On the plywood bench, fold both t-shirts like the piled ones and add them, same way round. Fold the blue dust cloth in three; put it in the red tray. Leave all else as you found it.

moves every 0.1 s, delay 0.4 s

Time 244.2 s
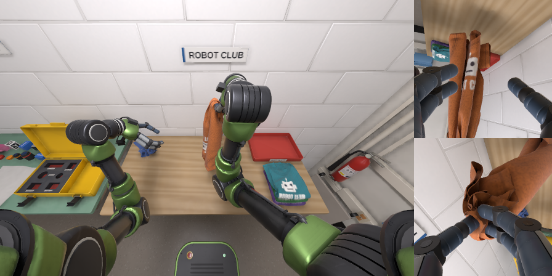C548 R520574356482576562475557422000t500489645i512502647m488505647e527627304 L454611350566571525466499594059t500539646i512463646m488462646e435650285 E500548

hold
hold
hold
hold
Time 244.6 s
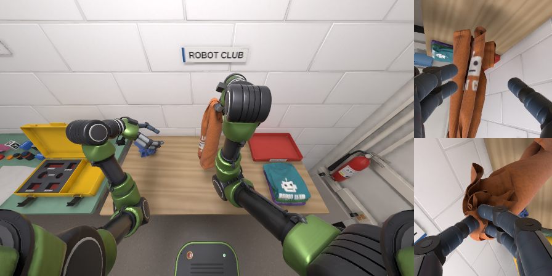C548 R520574356482576562475557422000t500489645i512502647m488505647e527627304 L454611350566571525466499594059t500539646i512463646m488462646e435650285 E500548

hold
hold
hold
hold
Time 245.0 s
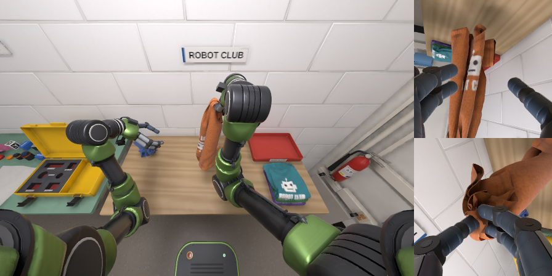C548 R520574356482576562475557422000t500489645i512502647m488505647e527627304 L454611350566571525466499594059t500539646i512463646m488462646e435650285 E500548

hold
hold
hold
hold
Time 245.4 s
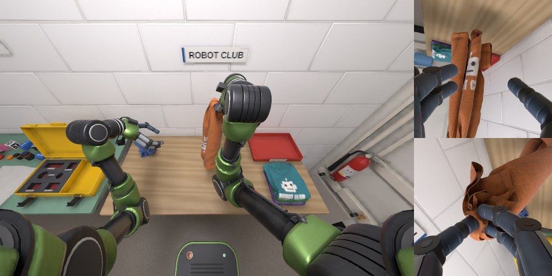C548 R520574356482576562475557422000t500489645i512502647m488505647e527627304 L454611350566571525466499594059t500539646i512463646m488462646e435650285 E500548

hold
hold
hold
hold
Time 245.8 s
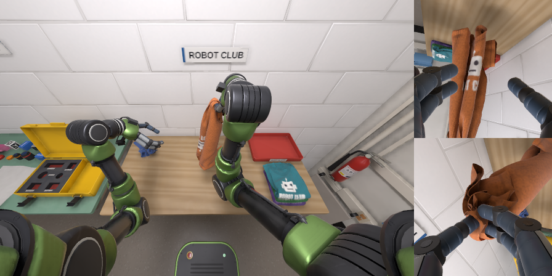C548 R520574356482576562475557422000t500489645i512502647m488505647e527627304 L454611350566571525466499594059t500539646i512463646m488462646e435650285 E500548

hold
hold
hold
hold
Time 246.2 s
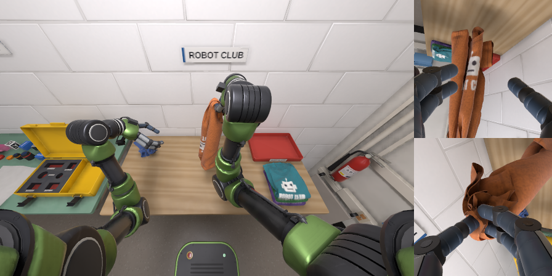C548 R520574356482576562475557422000t500489645i512502647m488505647e527627304 L454611350566571525466499594059t500539646i512463646m488462646e435650285 E500548

hold
hold
hold
hold
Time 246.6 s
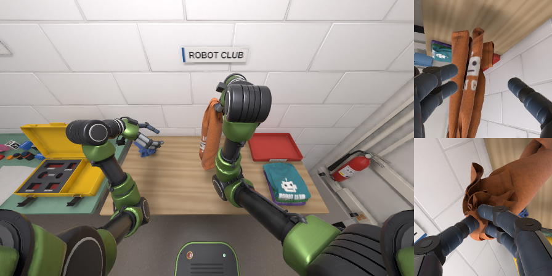C548 R520574356482576562475557422000t500489645i512502647m488505647e527627304 L454611350566571525466499594059t500539646i512463646m488462646e435650285 E500548

hold
hold
hold
hold
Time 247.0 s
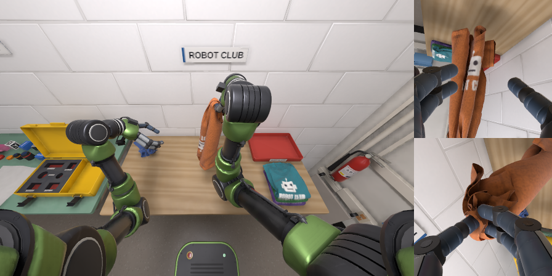C548 R520574356482576562475557422000t500489645i512502647m488505647e527627304 L454611350566571525466499594059t500539646i512463646m488462646e435650285 E500548

hold
hold
hold
hold
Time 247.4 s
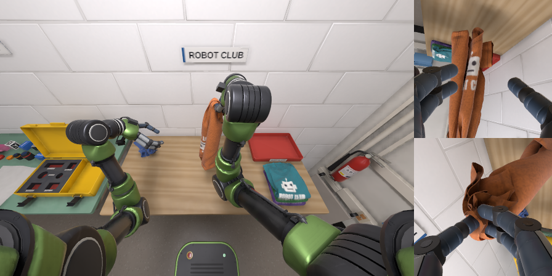C548 R520574356482576562475557422000t500489645i512502647m488505647e527627304 L454611350566571525466499594059t500539646i512463646m488462646e435650285 E500548

hold
hold
R501499506499503503500 L499500499500500501500
R501499514498506505500 L498502499
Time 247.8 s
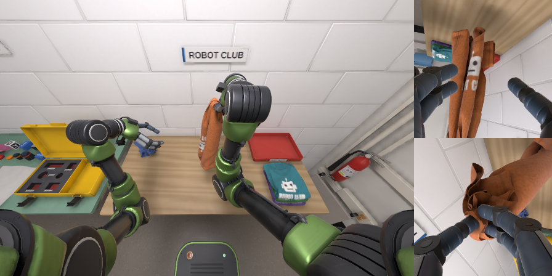C548 R520574356482576562475557422000t500489645i512502647m488505647e527627304 L454611350566571525466499594059t500539646i512463646m488462646e435650285 E500548

R502500525497511509500 L496504499499500502500
R502500533497514511500 L495507499499500503500
R503501539496516513500 L494509499499500504500
R503501541496517514500 L493511500499500504500
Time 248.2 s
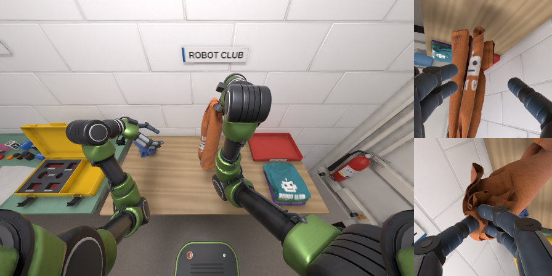C548 R519574357481577562473556422000t500489645i512502647m488505647e527627305 L454612350566571525466499594059t500539646i512463646m488462646e435650285 E500548

R503502542496517514500 L494512500499500504500
R503503542496517514500 L494513499499500504500
R504503542496518514500 L495514499499500504500
R504503542496518514500 L495515499499500505500
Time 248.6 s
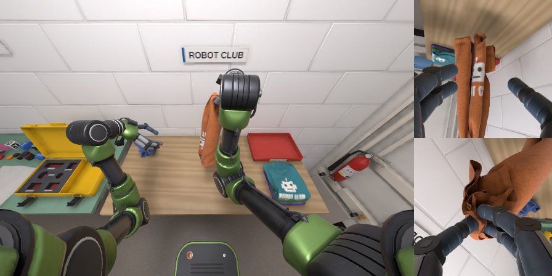C548 R520575366481577561458550424000t500489645i512502647m488505647e528625307 L452614350564573524466499594059t500539646i512463646m488462646e435650284 E500548

R504505543496517514500 L496516499499500505500
R505506545496517514500 L496518499498500505500
R505510546496517515500 L496519498498500504500
R506512547496517515500 L496520499498499504500
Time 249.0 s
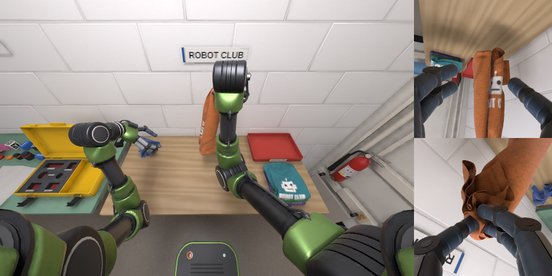C548 R521576382481577561434536434000t500489645i512502647m488505647e531620312 L449619350561576523466499594059t500539646i512463646m488462646e436652281 E500548

R506516547497516515500 L497522498499500505500
R506520544497516515500 L498524499499500505500
R505527536497515514500 L499527498498500506500
R504534525496513512500 L499530498498500507500
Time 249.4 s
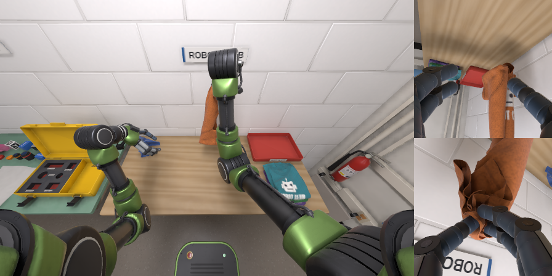C548 R522579398480577561418521447000t500489645i512502647m488505647e533614317 L447625350556580521466499594059t500539646i512463646m488462646e438654277 E500548

R503539505496510509500 L500528497498500507500
R503541486496507506500 L500524496498500506500
R502540471496504504500 L501519495498500505500
R501537465496503503500 L501515494498500504500
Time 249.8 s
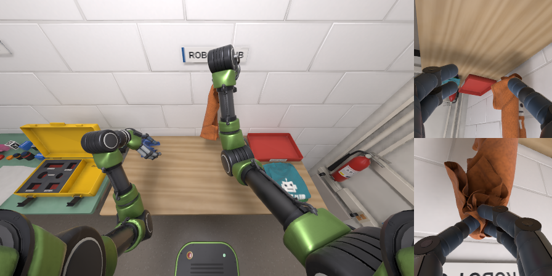C548 R524585411479576561408506460000t500489645i512502647m488505647e535611319 L446632350552583520466499594059t500539646i512463646m488462646e440655273 E500548

R501537462495502502500 L501514494499500504500
R501537462495501501500 L501514494499500504500
R501538463496500500500 L502514494499500504500
R501538464496500500500 L502514494498500504500
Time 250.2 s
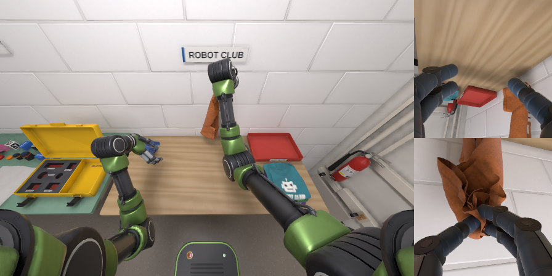C548 R524600408478577559405496470000t500489645i512502647m488505647e537621313 L446642349546587518466499594059t500539646i512463646m488462646e443658267 E500548

R501538464496499500500 L503514494498500503500
R502538464496499500500 L504514494498500503500
R502538464 L505514494498500503500
R501538464497500500500 L505513495
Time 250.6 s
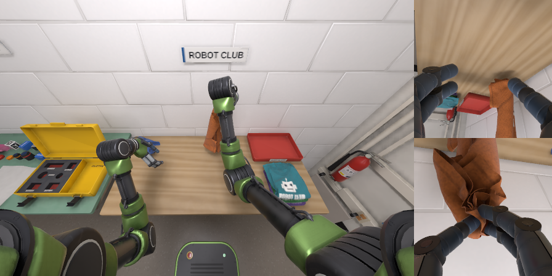C548 R524610398478580556404494471000t500489645i512502647m488505647e538629307 L446646348543589517466498594059t500539646i512463646m488462646e444659264 E500548

R501538464497500500500 L506514495498500502500
R501538464496500500500 L507514495498500502500
R501538464496500500500 L507513494498500503500
R501539465496500500500 L507513494498500503500
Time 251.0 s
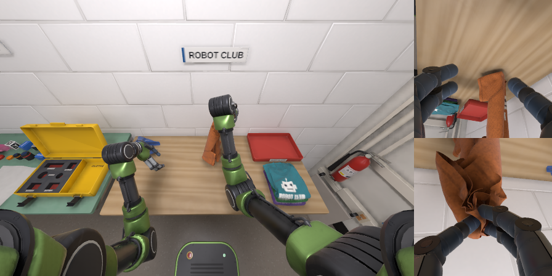C548 R524623387477582553405492471000t500489645i512502647m488505647e540640297 L447651346539591515466499594059t500539646i512463646m488462646e446660260 E500548

R501539465496499500500 L508513494
R501539466496499500500 L508514494498500502500
R501540466495499500500 L508515494498500502500
R501540466495500500500 L508516494498500503500
